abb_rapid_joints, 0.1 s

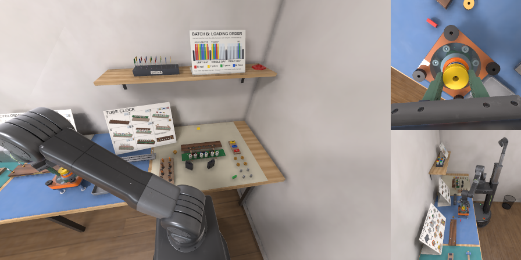R joints -68 60 48 0 72 23, 377 602 126, 0 0 -100, 70 -72 0, 44. Torso joints 495. Base. Head -9 41. Camera -86 -9 723, 74 -11 -66, -15 -99 0
MoveAbsJ [-67.7,60.3,47.8,0.1,71.9,23.4], vmax, fine, tool0;
g_MoveTo 44.3;
Set_torso [495.3];
Set_base [0.0,0.0,0.0];
Set_head [-8.5,41.4];

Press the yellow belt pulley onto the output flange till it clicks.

MoveAbsJ [-67.6,60.5,47.9,0.1,71.7,23.4], vmax, fine, tool0;
g_MoveTo 34.4;
